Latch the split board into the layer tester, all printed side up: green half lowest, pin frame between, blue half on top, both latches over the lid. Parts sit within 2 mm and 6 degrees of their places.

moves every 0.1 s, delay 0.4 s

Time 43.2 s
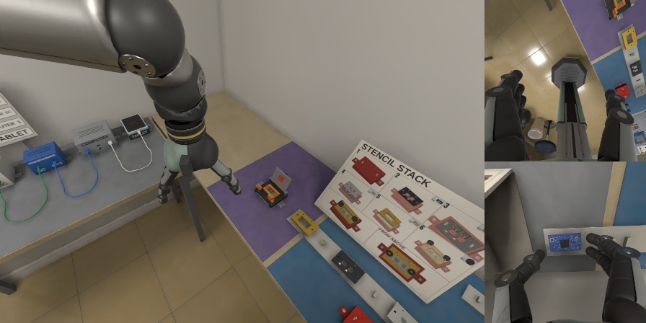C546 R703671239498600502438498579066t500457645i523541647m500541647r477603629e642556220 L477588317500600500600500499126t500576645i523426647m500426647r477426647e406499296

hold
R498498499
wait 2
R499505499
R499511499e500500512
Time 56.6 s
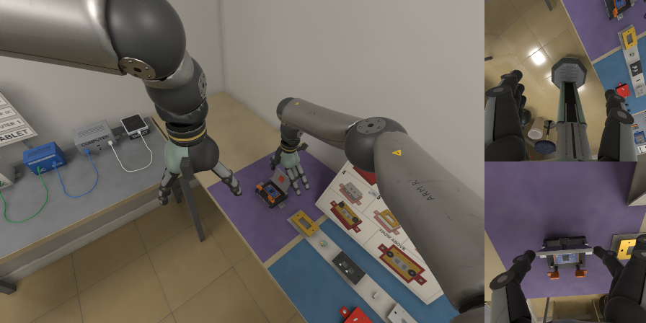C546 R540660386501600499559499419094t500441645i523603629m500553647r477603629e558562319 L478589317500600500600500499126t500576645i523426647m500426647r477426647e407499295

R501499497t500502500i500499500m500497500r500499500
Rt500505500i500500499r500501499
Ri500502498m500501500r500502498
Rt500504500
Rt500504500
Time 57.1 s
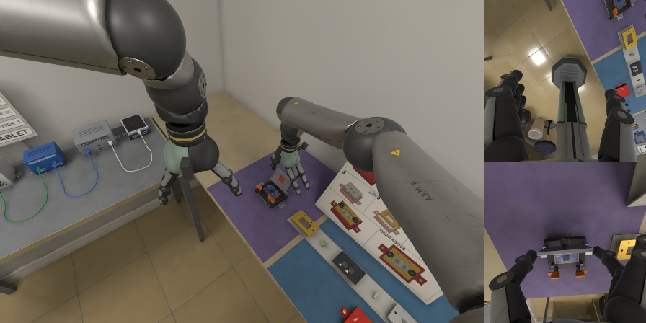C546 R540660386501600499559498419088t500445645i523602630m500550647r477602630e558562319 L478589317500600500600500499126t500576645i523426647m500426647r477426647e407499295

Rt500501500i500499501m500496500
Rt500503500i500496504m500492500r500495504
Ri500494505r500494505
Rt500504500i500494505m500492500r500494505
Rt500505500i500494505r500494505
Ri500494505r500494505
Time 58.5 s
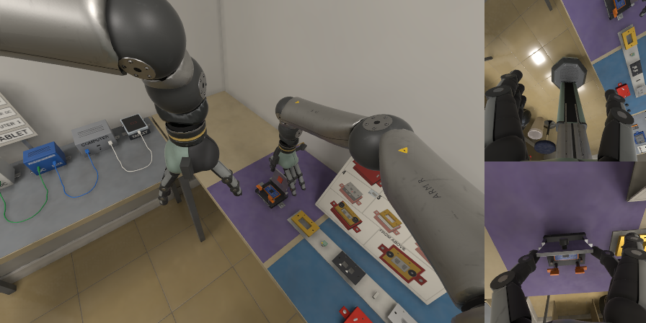C546 R537659384501600499558499419079t500450645i523594637m500547646r477589639e561560319 L478589317500600500600500499126t500576645i523426647m500426647r477426647e407499295

Ri500505496
R500500498
hold
Rt500499500m500501500
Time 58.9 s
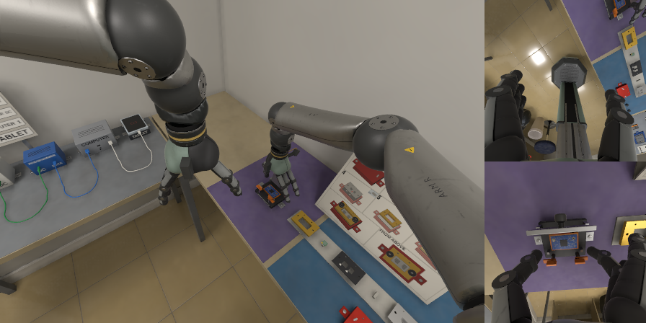C546 R530662379501600499558498419074t500453645i523598633m500544647r477598633e562561319 L478589317500600500600500499126t500576645i523426647m500426647r477426647e407499295

R502498500t500497500m500503500
R505497502t500499500m500501500
R506497502t500496500m500504500
R506497502t500499500m500501500
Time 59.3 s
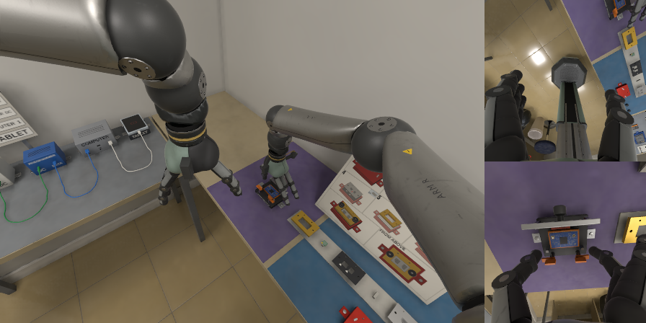C546 R529663378501600499558498419076t500452645i523603629m500546646r477603629e561562319 L478589317500600500600500499126t500576645i523426647m500426647r477426647e407499295

R507497503t500496500m500504500
R507496503t500499500m500501500
R509495505t500496500m500504500
R513495508t500499500m500501500
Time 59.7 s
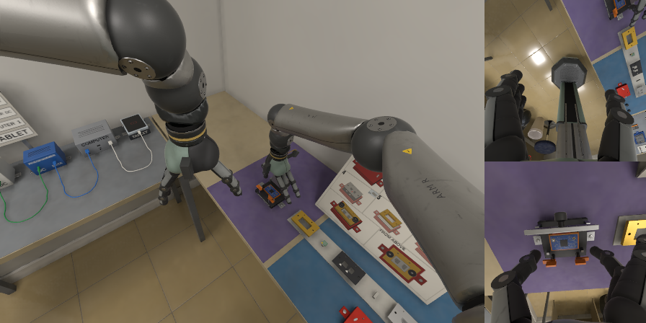C546 R531662379501600499558498419082t500450645i523603629m500549647r477603629e561561319 L478589317500600500600500499126t500576645i523426647m500426647r477426647e408499295

R515495509t500496500m500503500
R514494509
R509495505
Rt500499500
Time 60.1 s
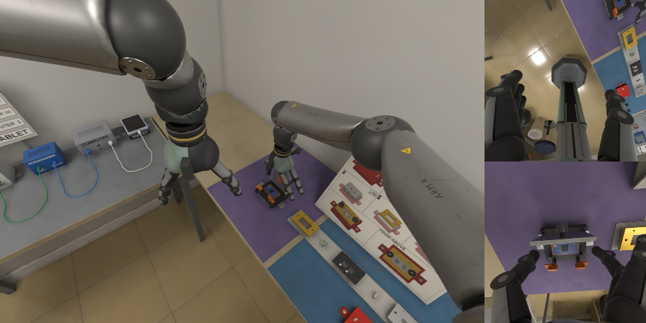C546 R534661382501600499559498419086t500448645i523603629m500551647r477603629e561561319 L478589317500600500600500499126t500576645i523426647m500426647r477426647e407499295

R501499497
Rt500504500m500499500
Rt500506500m500495500
Rt500505500
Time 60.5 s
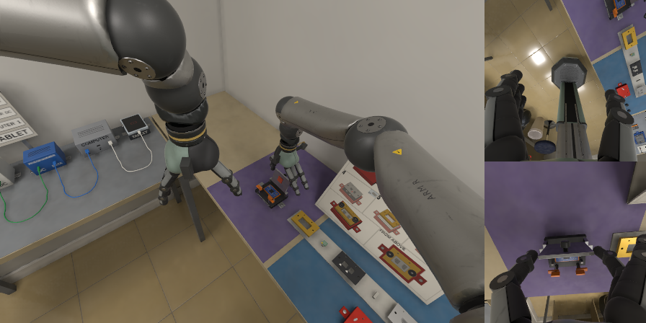C546 R539659386501600499559498419091t500445645i523603629m500553647r477603629e558561319 L478589317500600500600500499126t500576645i523426647m500426647r477426647e407499295

Rm500495500
Rt500499500
Rt500505500i500496503m500488500r500497503
Rt500512500i500494505m500479499r500494505
Rt500515500i500494505m500475498
Rt500516499i500494505m500474497r500494505
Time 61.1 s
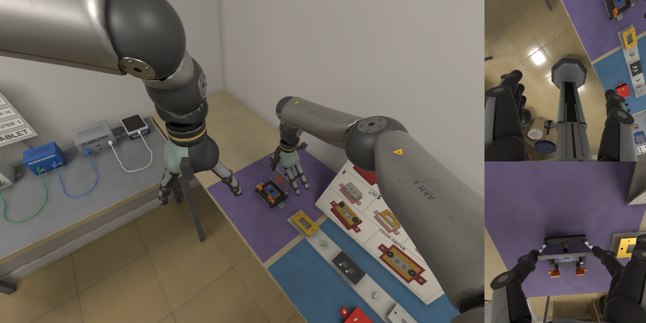C546 R539660386501600499559498419083t500449645i523603629m500550646r477603629e558561319 L478589317500600500600500499126t500576645i523426647m500426647r477426647e407499295

R500499498t500517499i500494505m500474497r500494505
Rt500516499i500493505r500493505
Rt500515499i500493504m500475497r500493505
Rt500513500i500493504m500477498
R500499497t500512499i500493504m500480498r500495503
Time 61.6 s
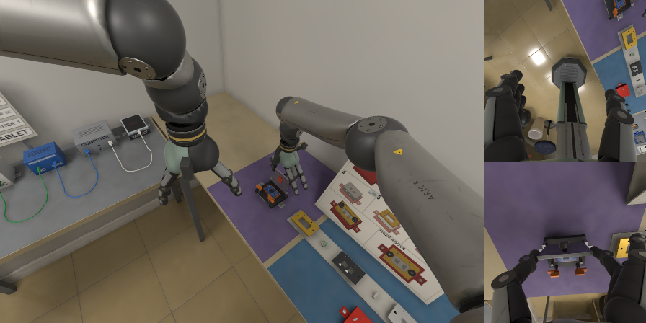C546 R539660386501600499559498419080t500450645i523596634m500547647r477597634e558561319 L478589317500600500600500499126t500576645i523426647m500426647r477426647e407499295

R495498494t500511500i500493504m500481499r500497502
R489498490t500510500i500493504m500482499
R486499487m500483499r500498501
R486501487i500496502r500499500
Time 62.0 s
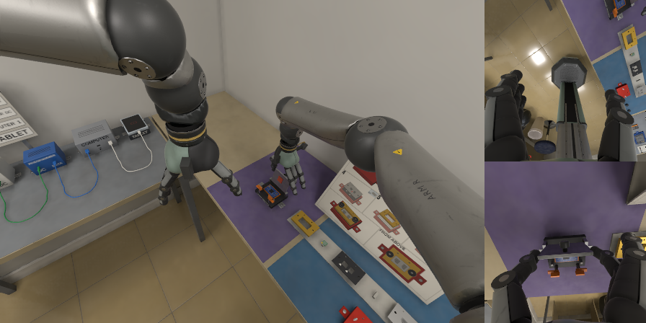C546 R539660386501600499559498419080t500451645i523588640m500548647r477589640e558561319 L478589317500600500600500499126t500576645i523426647m500426647r477426647e407499295

R486504487m500482499
R487506488r500498501
R488508488t500512500m500480499r500496502
R489510489t500515499m500475497
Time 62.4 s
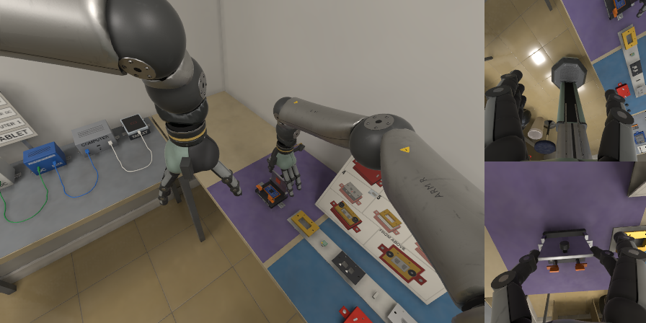C546 R535659383501600499559499419080t500450645i523580644m500548647r477586642e561560319 L478589317500600500600500499126t500576645i523426647m500426647r477426647e407499295

R491511491t500517499m500475497
R492511492m500475497r500497501
R494509494i500499500
R496507495
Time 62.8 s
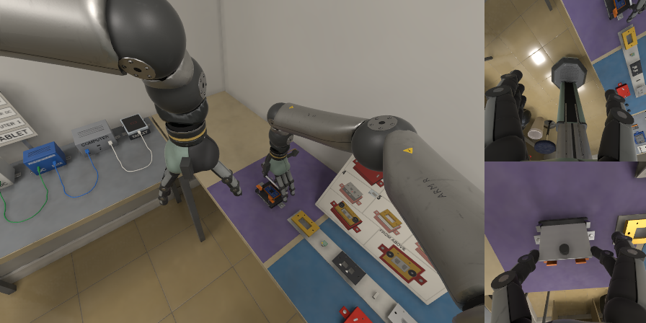C546 R529662378501600499558498419080t500450645i523578645m500547647r477584643e561561319 L478589317500600500600500499126t500576645i523426647m500426647r477426647e407499295

R497506496r500498501
R498506496
R498507496
R498507496
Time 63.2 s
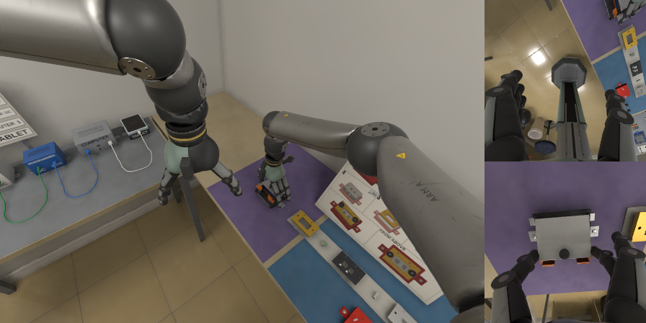C546 R526668376501600499558498419079t500450645i523578645m500547647r477580644e560564319 L478589316500600500600500499126t500576645i523426647m500426647r477426647e407499295

hold
R499500497
hold
hold
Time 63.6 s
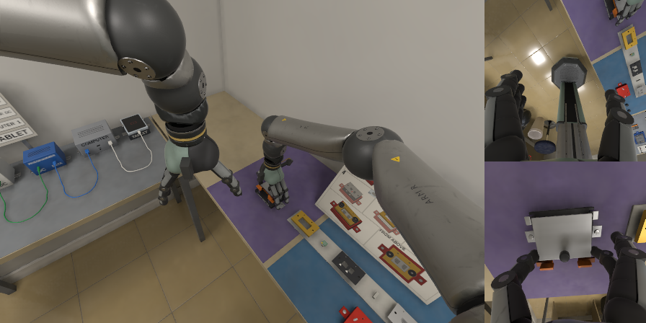C546 R525672376501600499558498419079t500450645i523577645m500547647r477578645e558567318 L478589317500600500600500499126t500576645i523426647m500426647r477426647e407499295

Rt500509500m500486499
Rt500501500m500499500
Rt500499500m500501500
hold
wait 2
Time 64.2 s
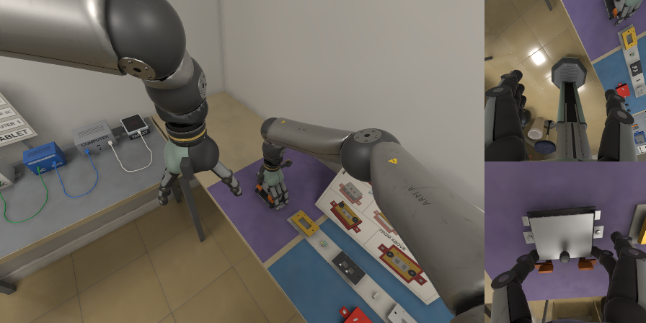C546 R525672376501600499558498419080t500450645i523577645m500547647r477578645e558567318 L478589317500600500600500499126t500576645i523426647m500426647r477426647e407499295

hold
Rt500496501m500504500
Rt500495501m500505500
Rt500496501
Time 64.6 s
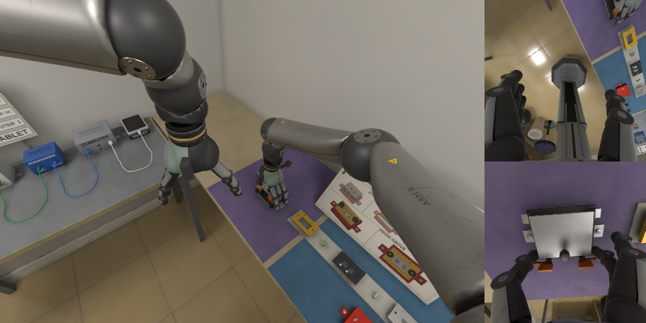C546 R525672375501600499558498419083t500448645i523577645m500549647r477578645e558567318 L478589317500600500600500499126t500576645i523426647m500426647r477426647e408499295

Rt500496500i500512494m500505500r500512494
Rt500496500i500517491m500505500r500514492
Rt500496499i500519488r500517489
Rr500513491
